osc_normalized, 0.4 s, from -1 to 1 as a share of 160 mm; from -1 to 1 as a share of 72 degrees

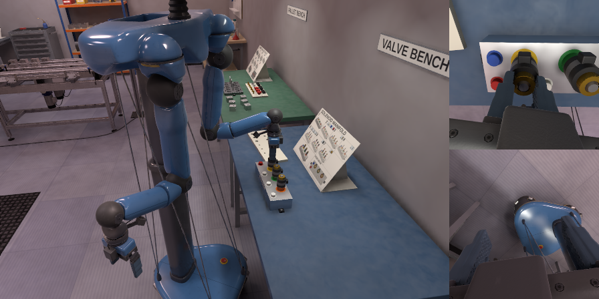R 44 -513 152, 0 0 -100, -99 12 0, 94. L 311 305 140, 0 0 -100, 34 -94 0, 27. Base. Camera 604 -958 959, -35 78 -52, 92 38 -3

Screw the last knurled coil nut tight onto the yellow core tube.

[0.000, 0.000, 0.000, 0.000, 0.000, 0.000, -1.00, 0.001, 0.000, 0.000, -0.004, 0.006, -0.621, 1.00, 0.000, 0.000, 0.000]
